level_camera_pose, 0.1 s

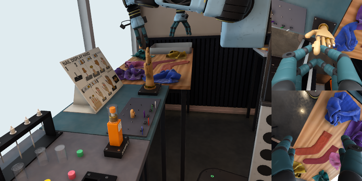R 297 157 1432, 0 100 0, -96 0 -28, 112, tips 19 -66 131, 19 66 131, -19 66 131, -19 -66 131. L 32 150 1075, 26 97 -4, 2 4 100, 11, tips 18 12 129, 19 -15 131, -19 -4 127, -19 5 127. Base. Camera 1275, -3 36 93, 100 7 0
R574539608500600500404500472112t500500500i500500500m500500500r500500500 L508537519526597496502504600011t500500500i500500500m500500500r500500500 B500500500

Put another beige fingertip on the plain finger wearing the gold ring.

L510535527526597505467504594000t500474485i500542469m500531476r500469476
